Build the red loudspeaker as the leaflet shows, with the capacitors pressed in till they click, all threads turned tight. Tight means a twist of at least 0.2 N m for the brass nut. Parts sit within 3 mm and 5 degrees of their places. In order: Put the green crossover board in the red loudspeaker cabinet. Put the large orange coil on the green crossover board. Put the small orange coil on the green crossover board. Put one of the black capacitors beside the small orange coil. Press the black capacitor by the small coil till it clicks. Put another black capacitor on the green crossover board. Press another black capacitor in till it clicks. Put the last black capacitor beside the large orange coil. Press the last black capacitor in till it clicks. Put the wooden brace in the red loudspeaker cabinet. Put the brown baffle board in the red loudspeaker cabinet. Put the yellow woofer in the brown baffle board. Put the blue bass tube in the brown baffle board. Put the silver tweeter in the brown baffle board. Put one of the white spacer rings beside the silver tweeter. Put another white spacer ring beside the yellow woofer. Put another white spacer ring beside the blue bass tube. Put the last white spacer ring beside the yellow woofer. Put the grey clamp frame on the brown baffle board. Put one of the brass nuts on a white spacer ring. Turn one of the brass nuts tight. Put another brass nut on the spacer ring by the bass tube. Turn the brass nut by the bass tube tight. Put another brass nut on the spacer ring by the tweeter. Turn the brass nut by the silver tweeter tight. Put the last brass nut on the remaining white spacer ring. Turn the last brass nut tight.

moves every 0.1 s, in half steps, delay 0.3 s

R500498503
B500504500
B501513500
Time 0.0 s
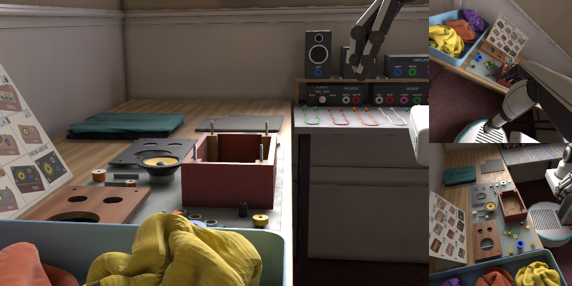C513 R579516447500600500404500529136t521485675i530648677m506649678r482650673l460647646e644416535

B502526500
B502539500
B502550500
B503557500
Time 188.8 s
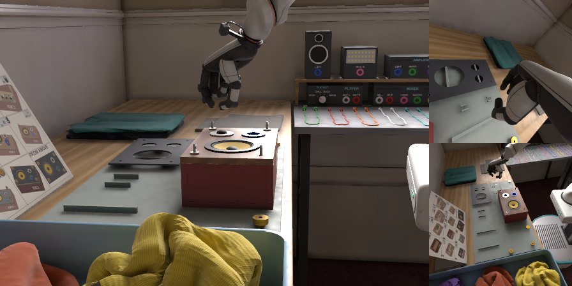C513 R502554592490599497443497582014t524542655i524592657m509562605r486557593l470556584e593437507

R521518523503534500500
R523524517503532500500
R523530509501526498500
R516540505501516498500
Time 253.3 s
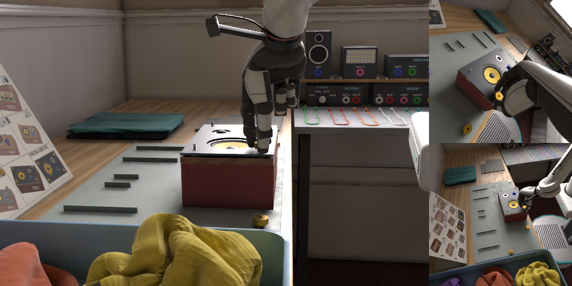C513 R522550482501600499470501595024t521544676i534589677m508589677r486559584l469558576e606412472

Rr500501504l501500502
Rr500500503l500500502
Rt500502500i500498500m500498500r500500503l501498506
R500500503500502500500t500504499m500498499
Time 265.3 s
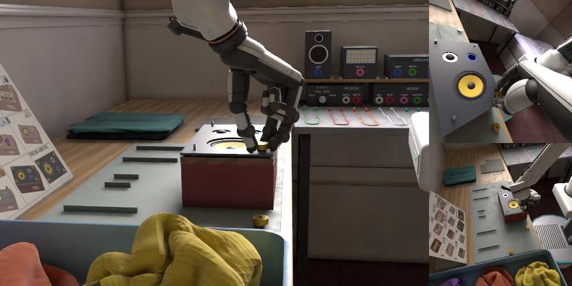C513 R521551482499600501597501522015t521549676i534586677m508586677r486559581l469559574e574425474

R503498502496572502500t503519494
R502498501496526502500
hold
hold
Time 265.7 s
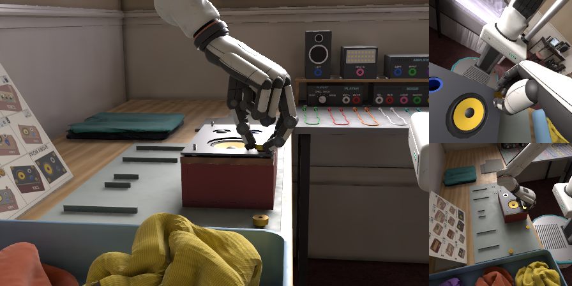C513 R521551483500600501587501450015t521550676i534586677m508586677r485561580l469560572e573425484

R503496500499498502500t502516495i499493498m500493498
R503496500499496502500t501506498i499497499m500497499
R501496498499492502500t500499500i500501500m500501500
R501494498500482500500i500501500
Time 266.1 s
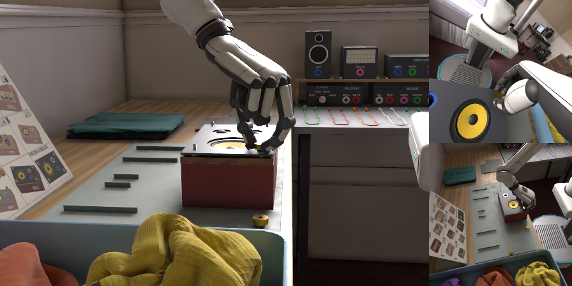C513 R521551483499600500586500449015t521549676i534586677m508586677r485561580l469560572e574425484

R503496500500446500500t499499500i500502500m500502500
R503498500502410501500t499499500i500502500m500502500
R502498497502394501500t499499500m500502500
R504498498503390500500
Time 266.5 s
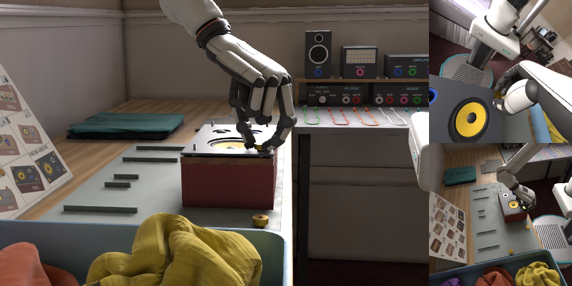C513 R521550483499600499592501460019t522547676i534588678m508587677r485561580l469560572e573425482

R503498500503388500500m500500499
R503498500503390500500t500497500m500500499r501499502l500499502
R504498501503392500500i500499500
R504498501503390500500m500501501r500500504
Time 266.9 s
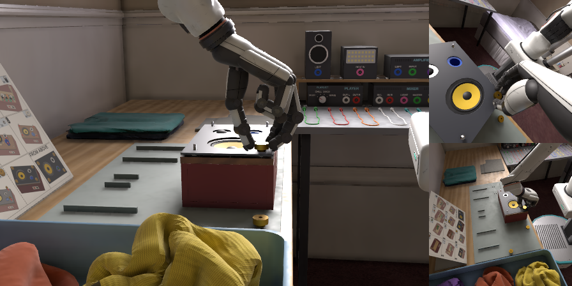C513 R521550482499600499592502539022t521546676i534590678m508590677r485561580l469560572e578423472

R502498501502390501500m501501501r500500505l501497505
R503496500502398501500i500501500r500499506l500498504
R504496501502438501500t500499500r499499505l502497505
R504498501r500496506l502498504
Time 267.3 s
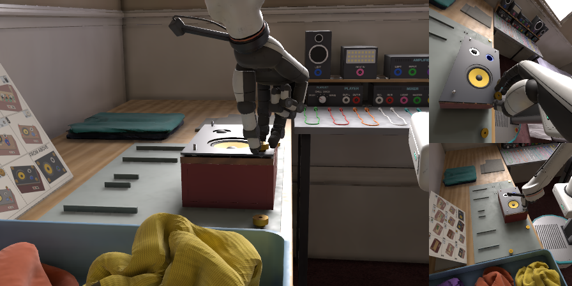C513 R522550482500600499523501597025t521543676i534589678m508590677r486561584l469558575e593416469

Rr500497505l502498504
Rr500499504l501500503
Rt501502500i500498500m500498500r500500502l500501503
R502500501t501504500i500496500m500496500
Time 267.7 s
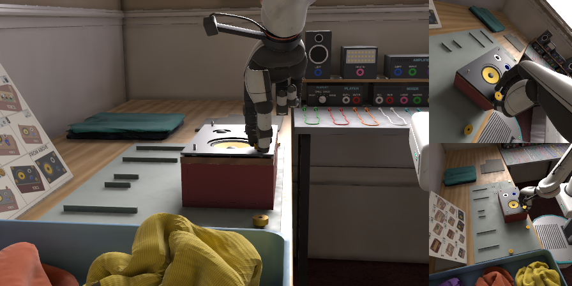C513 R522550482500600500496500600026t521542676i534591678m509590677r486557591l470554581e600413470

R502502501500502500500m500496500r500500501
R502502501500504500500t500504500i500496500m500497500
R502500501500506500500t501509498i499496499m500496499r500500499l500501499
R502500501500510500500t502522492i498490496m499490495r500500496l501501497
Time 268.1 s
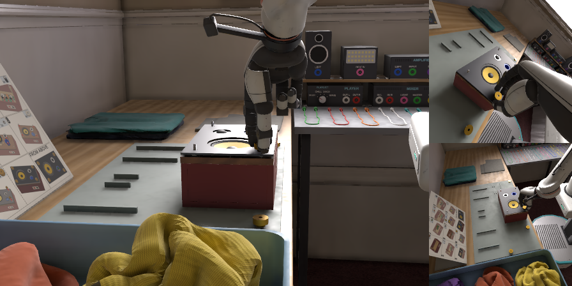C513 R522550482500600500496500600021t521545676i534588678m509588678r486557593l470555584e600413470

R502500501499520502500t504531487i497485494m499486493l501501496
R500500503499554502500t503527489i497487495m499488494r500500496l501501496
R499498504500588500500t503529489i497485495m500486494r500500496l501501496
R500498503498606499500t503533487i497483494m500485493r500500496
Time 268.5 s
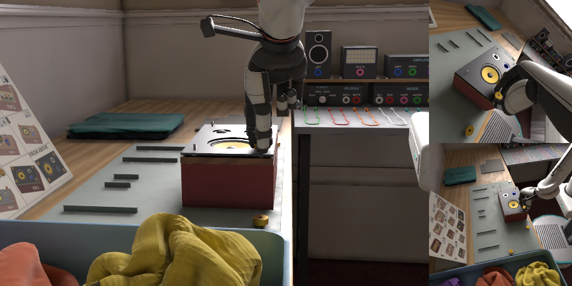C513 R522550482500600500503500600015t522549676i534586677m509585677r486557591l470556582e597414469

R502498504498608499500m500485494r500501496l500501497
R500498503498610499500t502532488i497484495m499486494r500501496l500501497
R500498503498608499500t502529489i497486496m499487495r500501496l500501497
R502500504497606500500t502526490i497487496m499488495r500501496l500501497
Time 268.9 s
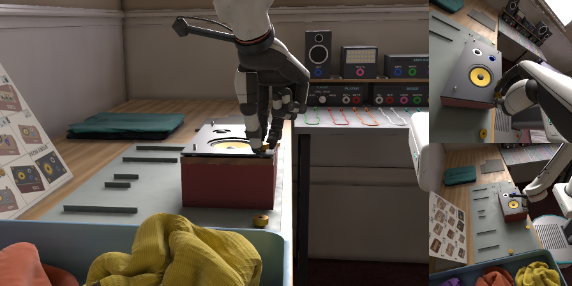C513 R522550482499600500564501577014t522549675i534585677m509584676r486557586l470557578e582421469

R502500504497608500500t501523492i498488496m500490496l500501497
R503498502497608500500t501519494i498490497m500492497r499502498
R503498502497602500500t500517495i498491497r499502498l500501499
R503498502496564502500t500516495i498492497m500493497
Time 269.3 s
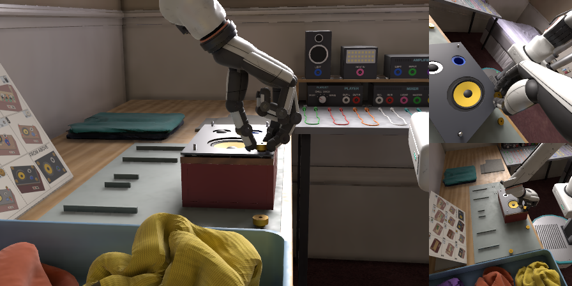C513 R521550483499600501600501506014t522549675i534586678m508585677r486558582l470559574e573426478

Rt500515495i498493497m500494497r500502499
R503498500499502502500t501514496i498493498
Rt501515495
Rt501519494i498491497m500491497
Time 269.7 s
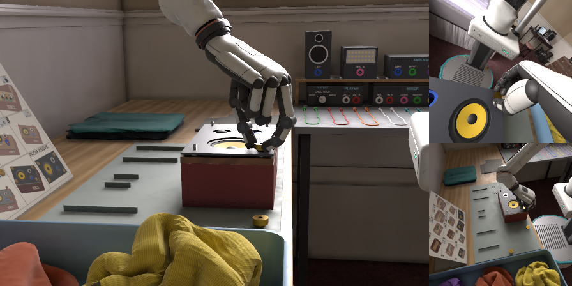C513 R522550483500600500586500449015t521548676i534585677m509585677r486560580l469560572e574425484

Rt501515495i499493497m500493497
R501498498500498500500t500505499i500498499m500498499
R501498498500496500500t500499500i500501500m500501500
R503496500499492502500t500498500i500501500m500502500
R503496500499482502500t500498500i499502500m500502500
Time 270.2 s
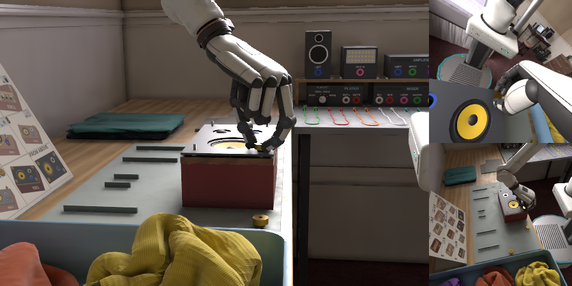C513 R522550483499600500586501449016t521548676i534586677m509585677r486561579l469560572e574425484

R503496500500444500500t500498500i499502500m500502500
R500498500502404501500
R501500498502386501500
R504500498503384500500
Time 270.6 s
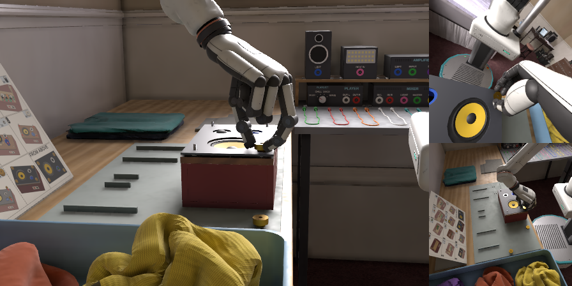C513 R522550483499600499592501461021t522545676i534588677m509587677r486561579l469560572e573425481

R503498500503384500500
R503498500503384500500t500499500r500499502l500499502
R503496500503384500500m500501500r500500504
R504496501502382501500t500499500r500500505l500499502
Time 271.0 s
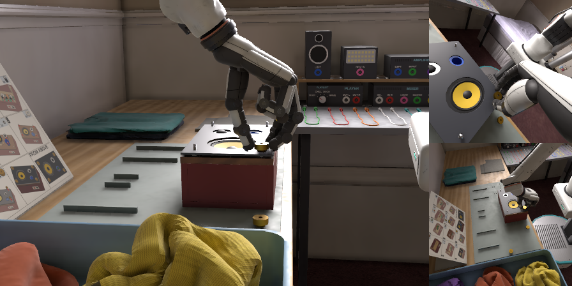C513 R522550482499600498590502543023t521544676i533590678m509589677r486561579l469560572e579422471

R503496502502384501500t500499500i500501500m500502500r500500505l501497505
R503498502503386502500r500497508l501499504
R503498500500386503500t500499500r500496506l501498507
R506498499500392503500r500498505l501499506
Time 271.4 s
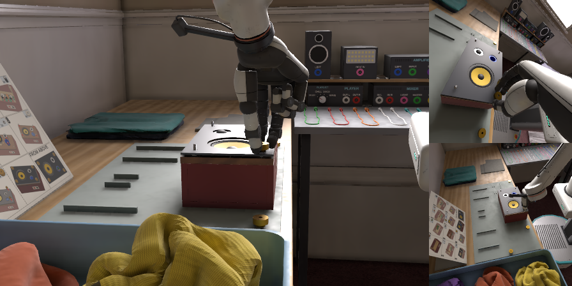C513 R522550482500600499523501597024t521544676i533590678m509589677r486561584l469559574e596415469

R506498499500430503500r500500503l501498504
Rr500500502l500500502
Rr500500502l500500502
hold
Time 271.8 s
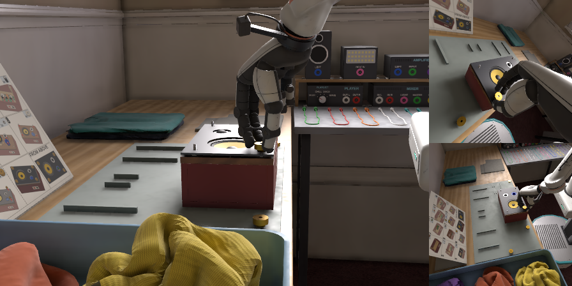C513 R522550482500600500443500582026t521543676i533590678m509591677r486557592l470556583e615410475

Rt500501501i500499501m500499501
R500500503t500503501i500497501m500496501
R500502503500504500500t500504500i500496500
Rt500506500i500493500m500494500
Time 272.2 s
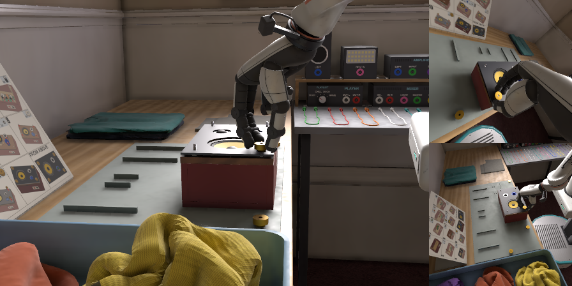C513 R522549482500600500442500582026t521543676i533590678m509591678r486557594l470555585e615410475

R502500501500504500500t500507498i500496499m500496498
R502500501500506500500t503526491i498488496m499488494r500500497l501500497
R502500501500512500500t505542482i497481492m499481490r500500496l501501496
R500498503500542500500i497481492r500500496
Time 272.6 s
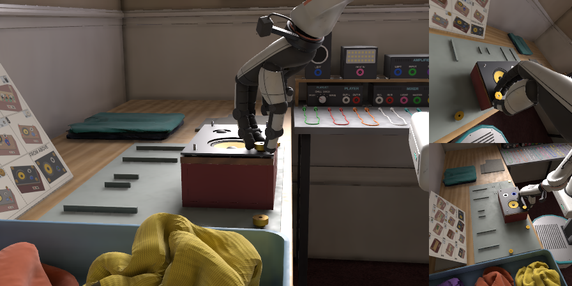C513 R522550482500600500445500584018t521546677i534586678m509587678r486557594l470555585e614410475

R499498502500574500500t504540482i496480492m499481491r500500496l501501496
R499498502500574500500t505539483m499484493r500500496
R500498503501558498500t506537484i496482493r499500496l501501497
R500498503500548497500t507535486i497483494m500485494r499501496l500501497
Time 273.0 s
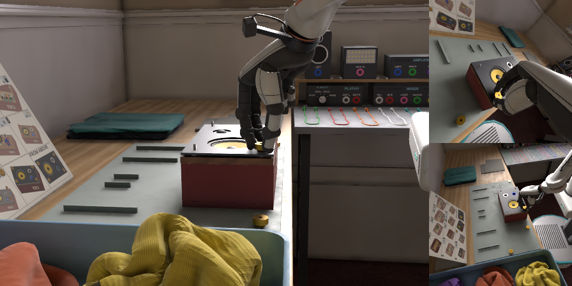C513 R522550482499600500480500598013t519549676i534584677m508584677r486557589l470557579e606412472

R500498503498546499500t507533487i497484494m500486494r500501496l500501497
R502498504500546500500t507531488i496485494m500486494r500501496l500501497
R502500504500548500500t506528490i496486495m500487495r500501496l500501497
R502500504498548499500t506527490i497487495m500488495l500501497
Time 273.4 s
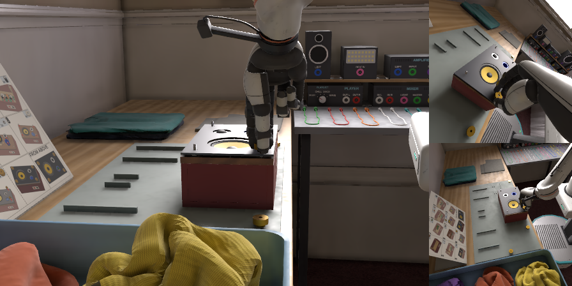C513 R522550482500600500517500599013t520549676i535584678m509585677r486558584l470558576e596415469

R502500504498546499500t506526491m499489496r499502498
R500500503500546500500t506525491i497487496
R500500503500546500500r499502499
R502500504500548500500t506526491
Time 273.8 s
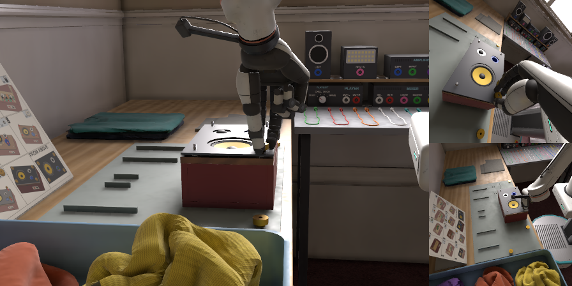C513 R522550482500600500546500589014t520549676i535584677m509584677r486559580l469559573e587418468

R503500502497546500500
R503500502497546500500
R503500502500546500500
R502500501500546500500
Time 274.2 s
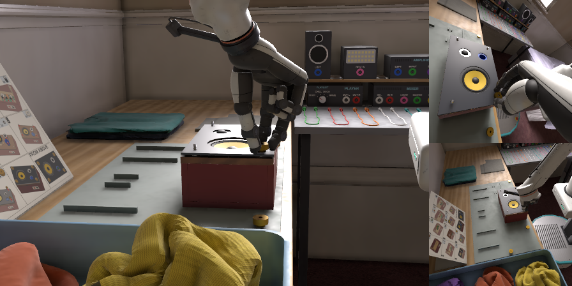C513 R522550482499600500577501564014t520549676i534584678m508584677r485561580l469559572e581421470

R502500501497546500500t506525491i497487495m500490495
R503500502497548500500
R503500502499548502500
R502498501499546502500t507526491i496487495
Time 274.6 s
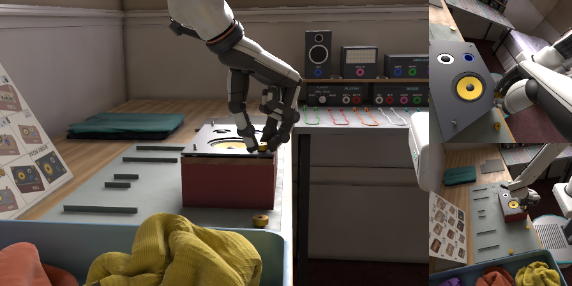C513 R522550482500600500594500534014t520549676i534584678m508584677r485561580l469559572e576424473

R502498501500546500500t508528490i496486495m500488495
R502498501498546499500t508529489i496485494m500487495
R503498500497546500500
R503498500499546502500i497484494
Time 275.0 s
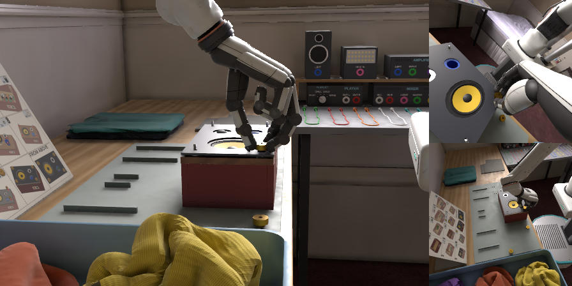C513 R521550483500600501600500503014t520549676i534584678m508585677r485561580l469559572e573426477

R503498500499544502500t509529489
R503498500499534502500
R503498500499524502500
R501498498499518502500
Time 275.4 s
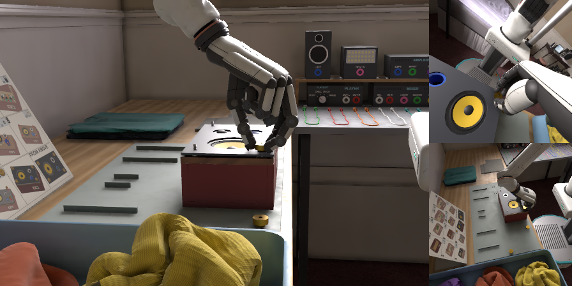C513 R522551483500600500595500469013t519549676i535583678m508585678r485561580l469559572e572426481

R501498498499516502500
R501498498499516502500t510528490i496486494
R503498500500494500500
hold
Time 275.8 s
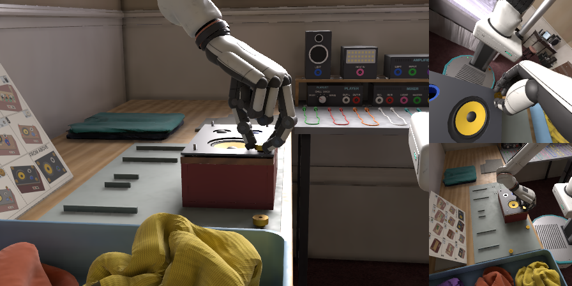C513 R522551483500600500590500455013t519550676i535583677m508586678r485561580l469559572e573426483

hold
hold
hold
Rt505514496i498492498m500493498
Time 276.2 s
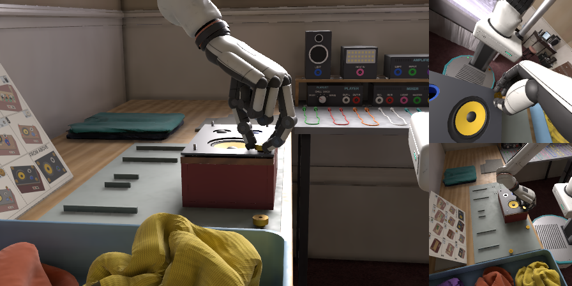C513 R522551483500600500591500458014t520549676i534584677m508585678r485561580l469559572e573426483

R503496500t500501500i500499500m500499500
Rt500499500i500501500m500501500
R502496501t500499500i500502500m500502500
R502496501t501499499i500502499m500502499
R502492501t501498499i500502499m500503499
R502478501t501494500i499506500m500505500r500499502l501498504
R502466501i499507501r500497509l500498504
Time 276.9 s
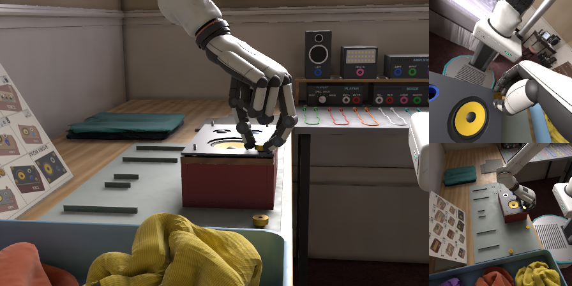C513 R522550483500600500591500458019t520547676i535586678m508587678r485561580l469559572e573425483

R502474501i499504501r500499507l501498508
Rm501500500r500499504l501498506
Rt501500500i500499500r500500503l500500504
Rr500500503l500500502
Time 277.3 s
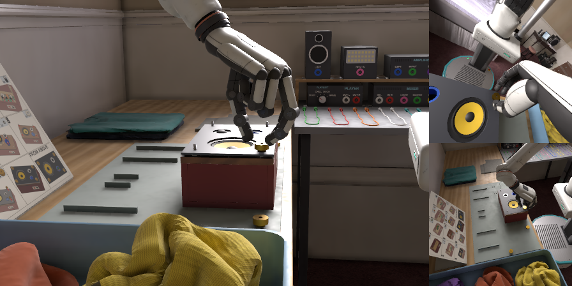C513 R522545483499600500591500458029t520541676i534593678m508592678r486558585l469557576e576424483

Rr500500503l501500503
Rr500500503l501500502
R504498501r500500503l501500502
Rr500499502l500499502
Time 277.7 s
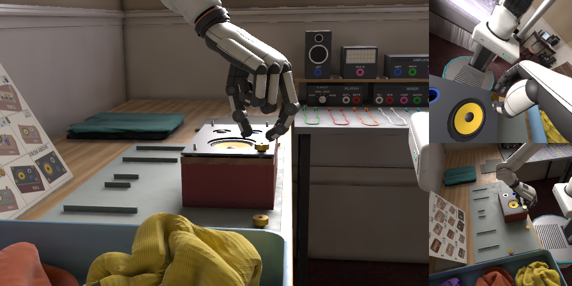C513 R521545483500600500591500458030t521541676i534592678m509592678r486558590l469556582e576424483

Rr500499502
R503500500
Rl501500500
hold
